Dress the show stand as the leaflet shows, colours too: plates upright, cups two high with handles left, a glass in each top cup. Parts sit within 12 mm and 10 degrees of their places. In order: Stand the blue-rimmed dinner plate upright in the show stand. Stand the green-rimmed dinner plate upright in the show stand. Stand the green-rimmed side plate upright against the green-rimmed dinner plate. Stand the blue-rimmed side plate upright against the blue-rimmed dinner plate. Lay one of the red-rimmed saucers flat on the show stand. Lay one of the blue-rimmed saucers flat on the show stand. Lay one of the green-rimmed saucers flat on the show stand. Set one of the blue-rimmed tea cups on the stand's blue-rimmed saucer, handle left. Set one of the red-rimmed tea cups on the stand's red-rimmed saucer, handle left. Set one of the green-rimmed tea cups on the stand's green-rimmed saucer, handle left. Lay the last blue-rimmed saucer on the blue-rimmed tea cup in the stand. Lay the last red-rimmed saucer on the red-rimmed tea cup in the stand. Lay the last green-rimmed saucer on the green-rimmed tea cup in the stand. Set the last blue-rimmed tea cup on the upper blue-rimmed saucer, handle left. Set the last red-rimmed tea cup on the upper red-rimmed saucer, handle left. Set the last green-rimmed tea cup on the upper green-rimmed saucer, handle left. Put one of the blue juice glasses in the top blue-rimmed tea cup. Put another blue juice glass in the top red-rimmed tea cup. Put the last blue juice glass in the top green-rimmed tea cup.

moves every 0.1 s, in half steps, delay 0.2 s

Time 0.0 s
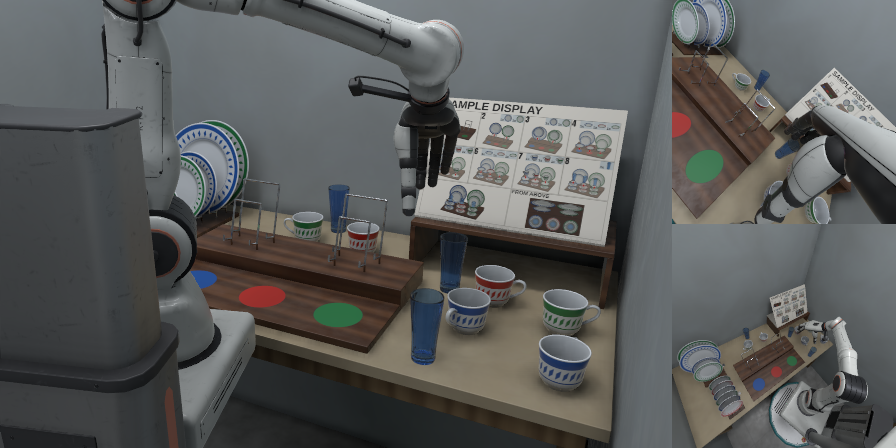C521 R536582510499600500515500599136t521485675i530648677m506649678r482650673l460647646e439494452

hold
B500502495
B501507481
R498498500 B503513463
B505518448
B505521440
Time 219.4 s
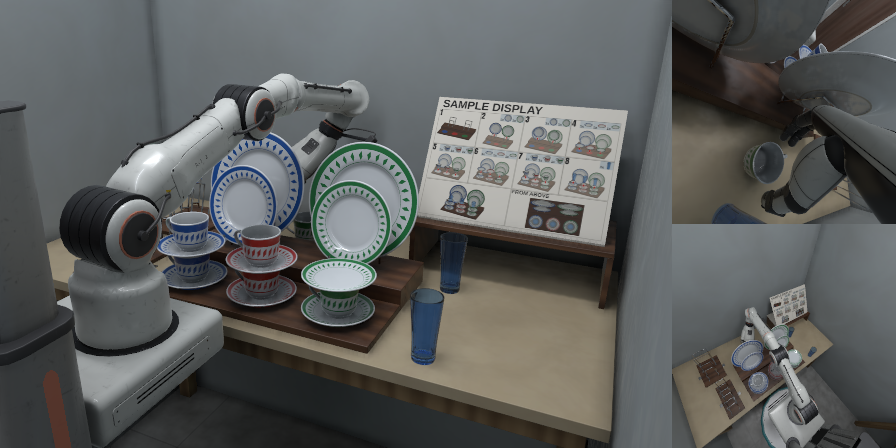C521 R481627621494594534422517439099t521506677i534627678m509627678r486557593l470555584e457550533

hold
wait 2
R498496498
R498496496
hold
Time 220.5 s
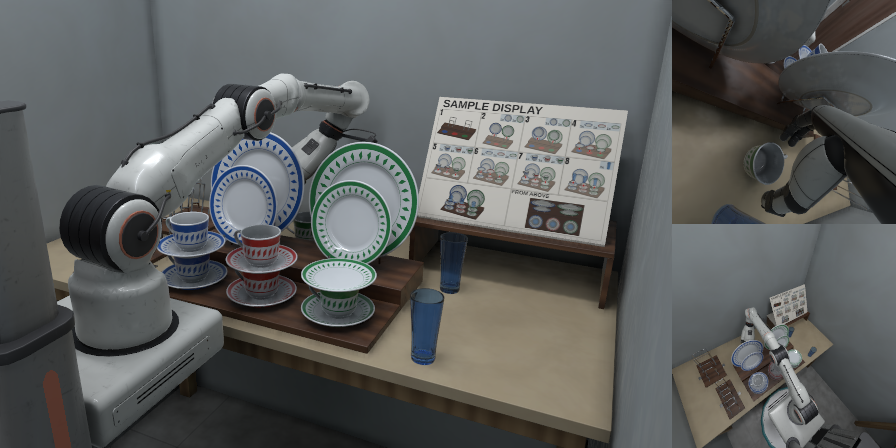C521 R481627621494594534423517439099t521506677i534627678m509627678r486557593l470555584e457550533

R500530500
R498532498
R500532498
R500528498
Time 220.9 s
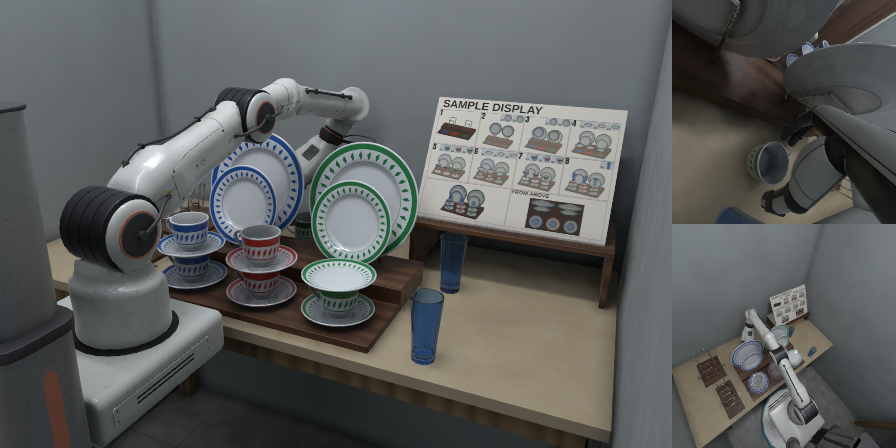C521 R481631621494594534423517439099t521506677i534627678m509627678r486557593l470555584e457552533

R500526498t500503500i500497500m500497500
R500516498t500508500i500492500m500492500
R500508498t500512500i500488500m500488500
Rt500511500i500488500m500488500
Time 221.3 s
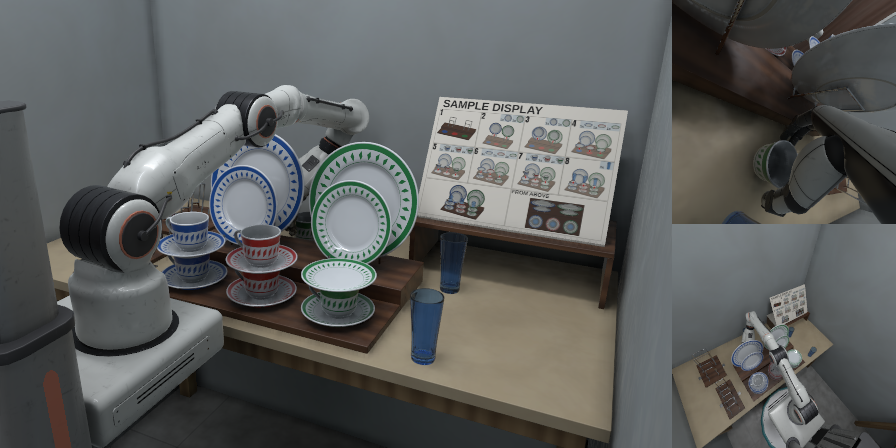C521 R481638621494594534423517439098t521507677i534626678m509626678r486557593l470555584e457554534

R498500498t500511500i500488500m500488500
R498498498t500498500i499500500m500495500
Rt500502500i499500500m500500499
Rt501509499i499497499m500499499r500500497l501500498
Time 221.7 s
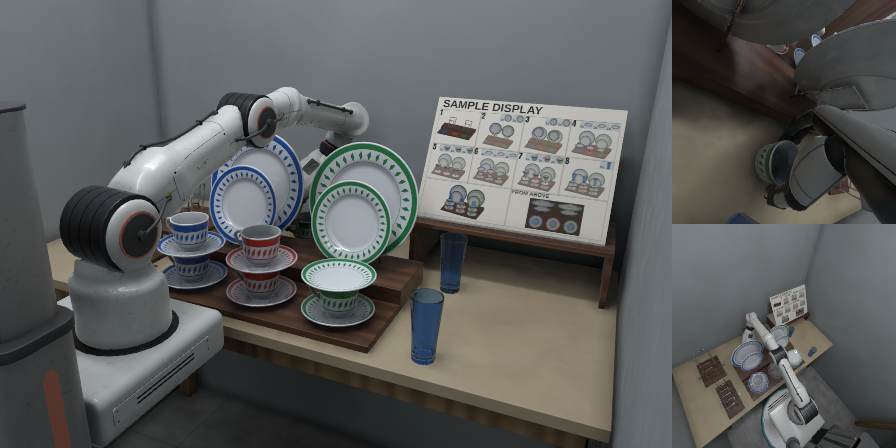C521 R481640621494594534423517439074t521517677i534613678m509612678r486557593l470555584e458554534

Rt501516499i500493500m499496499r500500496l501501496
Ri500493499m499494499r500500496
Rt501515499i500490499m500491499r500500496l501501496
Rr500500496l501501497
